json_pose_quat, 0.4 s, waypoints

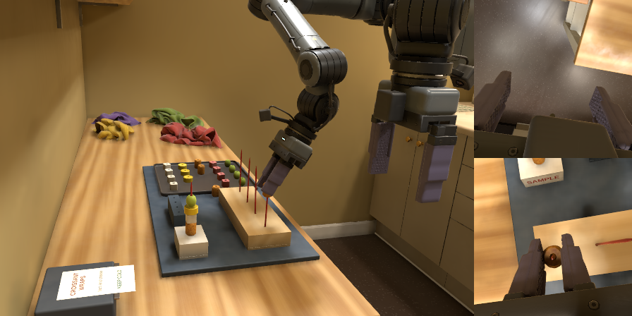R 441 11 145, 49 -1 -87, 0 -100 1, 22. L 390 372 293, 0 0 -100, 0 -100 0, 94. Base. Camera 746 806 471, -27 -92 -30, -96 27 4
{"right": {"position": [0.441, 0.011, 0.145], "rotation": [0.004, 0.967, 0.001, 0.256], "gripper": 0.022}, "left": {"position": [0.390, 0.372, 0.293], "rotation": [0.000, -1.000, 0.000, 0.000], "gripper": 0.094}, "base": [0.000, 0.000, 0.000]}

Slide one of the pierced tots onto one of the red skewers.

{"right": {"position": [0.443, 0.014, 0.080], "rotation": [0.003, 0.967, 0.002, 0.256], "gripper": 0.021}}
